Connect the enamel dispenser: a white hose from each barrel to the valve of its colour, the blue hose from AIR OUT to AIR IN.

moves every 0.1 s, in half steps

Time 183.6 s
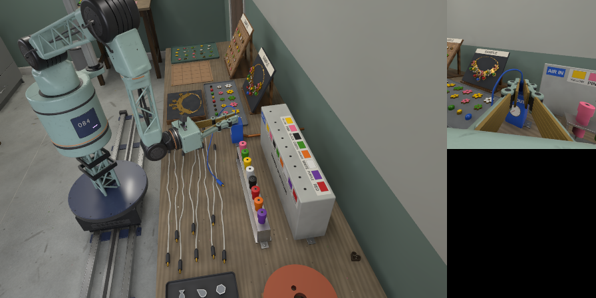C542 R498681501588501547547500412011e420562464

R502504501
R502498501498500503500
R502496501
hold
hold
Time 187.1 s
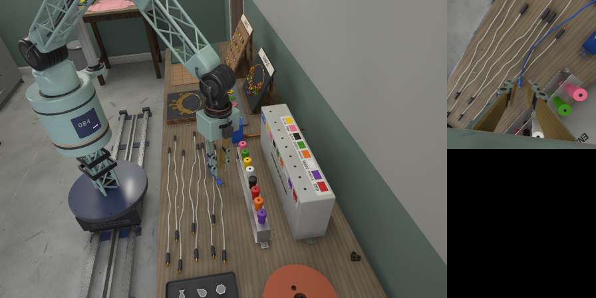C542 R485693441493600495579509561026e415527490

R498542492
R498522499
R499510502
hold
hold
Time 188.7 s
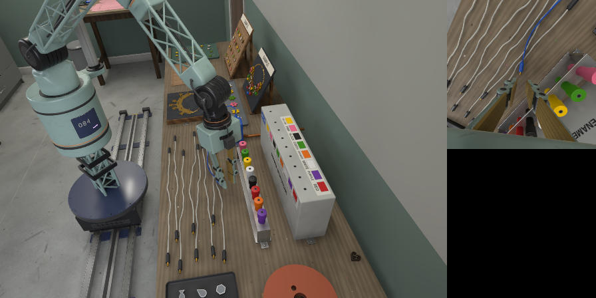C542 R492697431507599491580500560026e415531485

hold
hold
R501514498
R502530497498502499500
R503536495
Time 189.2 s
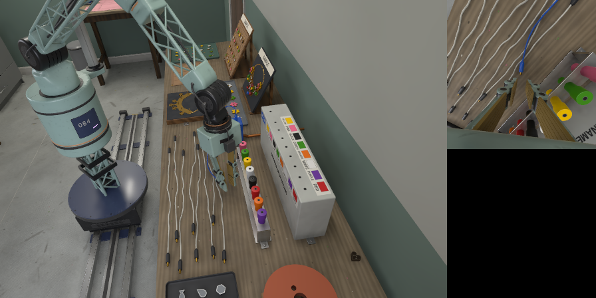C542 R492701431507599490580500560026e416533484

R502528497
R501516498500500500500
R498512499
R492504502
R484500507
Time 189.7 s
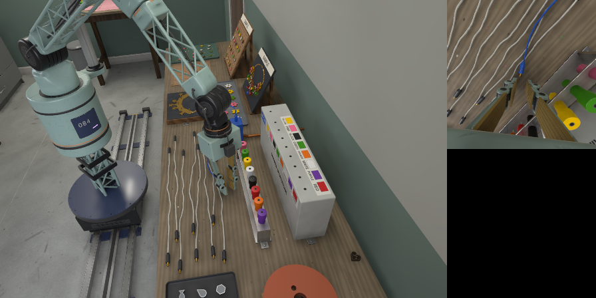C542 R492705430507599490580500560026e417536483

R479500516
R479500520
R479500525
R478500529
R477500531
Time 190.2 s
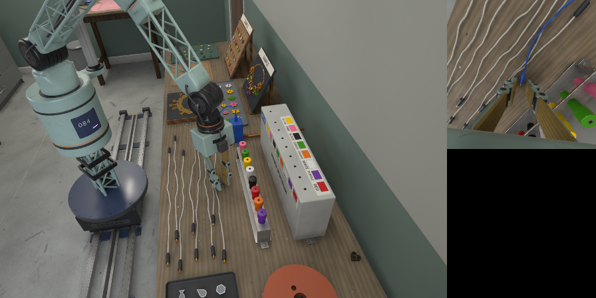C542 R486705437508599490580500560026e415531485

R478500529
R486500520
R491500511
R498500503
hold
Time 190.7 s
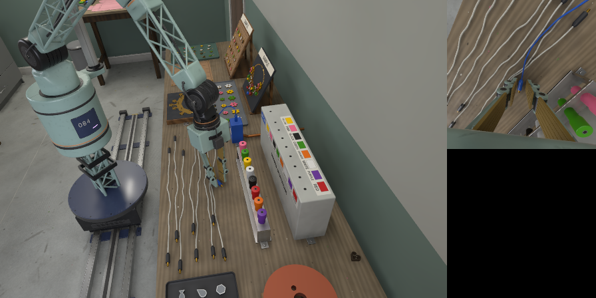C542 R483705440507599490580500560026e415528488

R500500500500500500474
R500500500
hold
hold
hold
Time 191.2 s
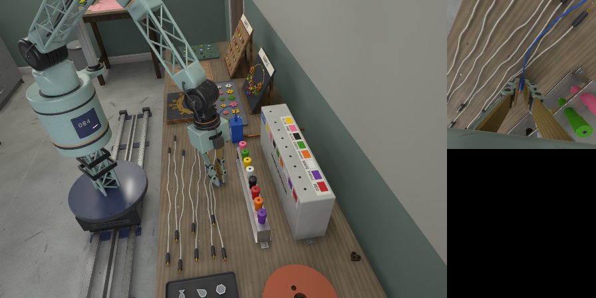C542 R483705440507599490580500560011e415528488

hold
hold
hold
R500474500
R500448500503502499500
R500420500513510498500
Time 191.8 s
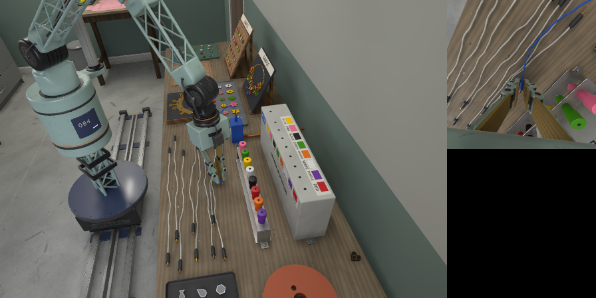C542 R483699440508599490580500559011e412525489

R502412501525520496500
R503406506543530493500
R507406511553536489500
R513410517559540486500
R516412524563544484500
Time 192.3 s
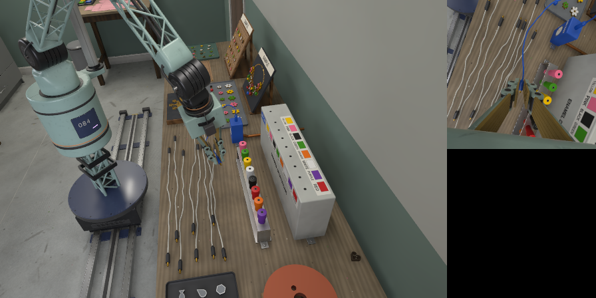C542 R484676443515597519593479532011e400517481

R521416531563544484500
R524420537564544482500
R530426543563544484500
R537432547564544482500
R549442552564544482500
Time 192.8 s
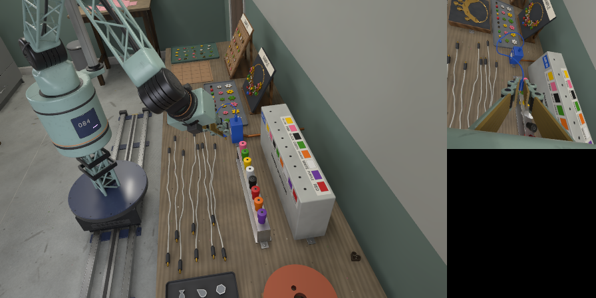C542 R491656453542574552591464478011e391517471

R556454554563544484500
R564466556563546484500
R569478557561546483500
R573490557561546483500
R576496556558546483500
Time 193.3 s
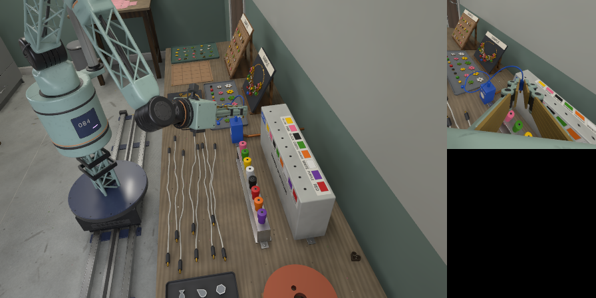C542 R508647468572537559568479430011e395523468

R579508555553540485500
R578514553542534488500
R571522544528524491500
R561526538515512495500
R547524527
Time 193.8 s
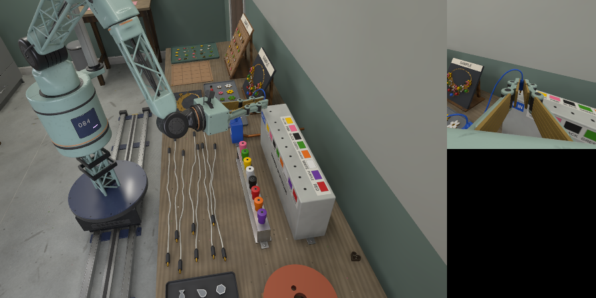C542 R527651480587513547547499412011e410535474

R533522519
R517514510
hold
R502502501
hold
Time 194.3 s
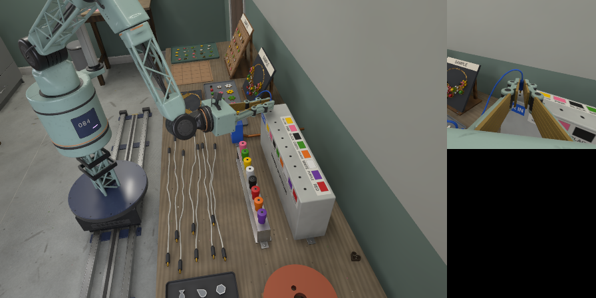C542 R531654483588512547547500412011e414538475

hold
hold
R500506500502500501500
R500512500
R501516498
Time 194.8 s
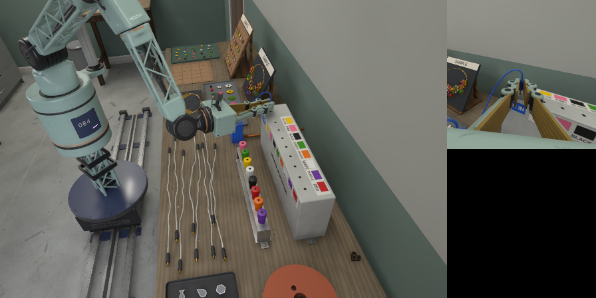C542 R531655483588513547547501412011e414539475

R501516498
R500514500499502502500
R502512501
R500510500
hold
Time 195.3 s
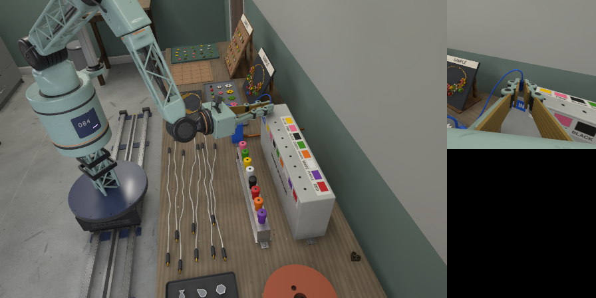C542 R531657483588512546546500411011e415541475

hold
hold
R500518500498500503500
R502528501497500505500
R502534501498500508500
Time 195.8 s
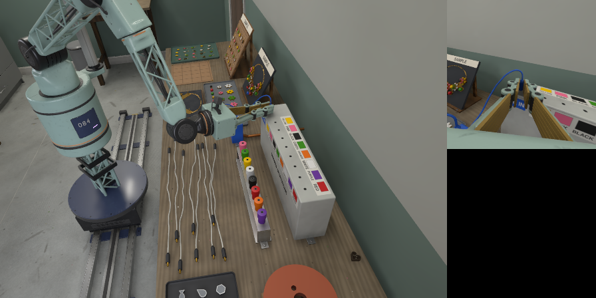C542 R531659483588513546547500412011e416542474

R502536501497500510500
R502532501
hold
hold
R500522500500500504500
R500512500501500503500
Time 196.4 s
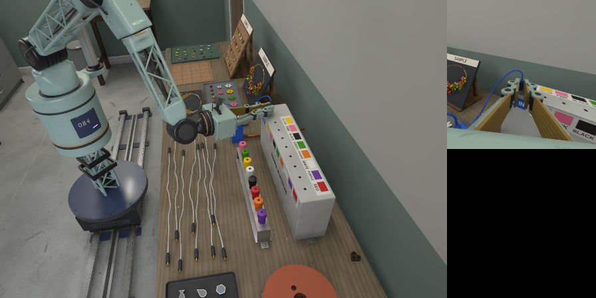C542 R531659483588513547547500412011e416542474

R500504500502500501500
R500498500
R500498500500502500500
hold
hold
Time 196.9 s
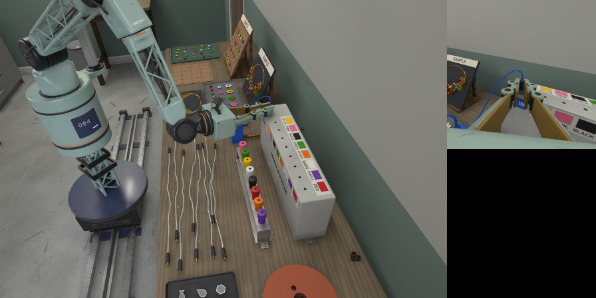C542 R531659483588513545546501411011e416542474

hold
R500498500500498500515
hold
hold
hold
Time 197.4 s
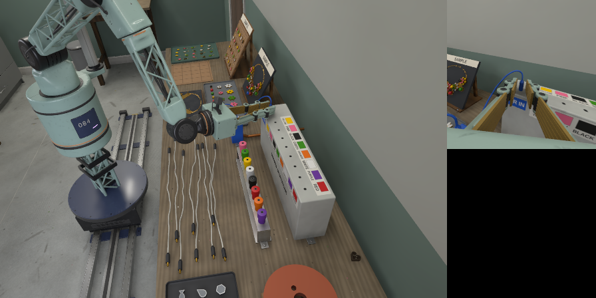C542 R531658483588513546547501412026e415541474

R500500500
hold
R488496493
R469490482
R444482469494496499500
R428478460481488496500
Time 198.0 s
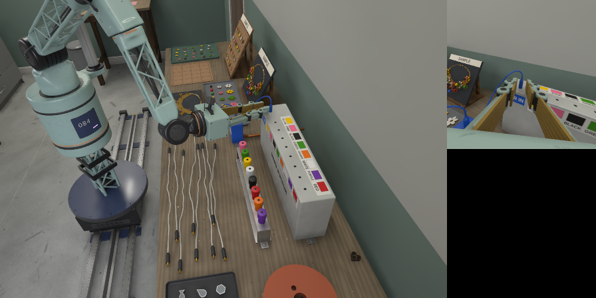C542 R523656479587514547548497412026e411538472

R428476458465474493500
R439478462446460489500
R449484468435452488500
R456486472433448484500
R457490475435446480500
